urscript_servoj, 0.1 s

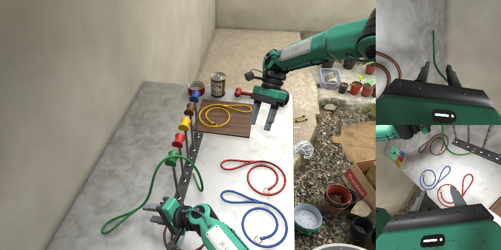R joints 150 -16 138 122 71 78 73, 485 -298 260, 26 55 -80, 57 -75 -33, 60. L joints 94 12 -113 74 26 -35 -8, 838 -42 118, 84 -33 -43, 35 -28 89, 42. Torso joints 608. Camera 633 416 942, 9 -72 -69, -100 -6 -7
servoj([2.6208, -0.2753, 2.4054, 2.1379, 1.2312, 1.3554, 1.2700]) # right
rq_move(116) # right
servoj([1.6387, 0.2117, -1.9788, 1.2907, 0.4545, -0.6058, -0.1378]) # left
rq_move(157) # left
set_torso([0.608])

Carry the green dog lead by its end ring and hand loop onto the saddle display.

servoj([2.7087, -0.2787, 2.3373, 2.1794, 1.1646, 1.4011, 1.2468]) # right
servoj([1.7231, 0.3098, -1.9936, 1.4986, 0.4950, -0.6845, -0.1402]) # left
set_torso([0.607])
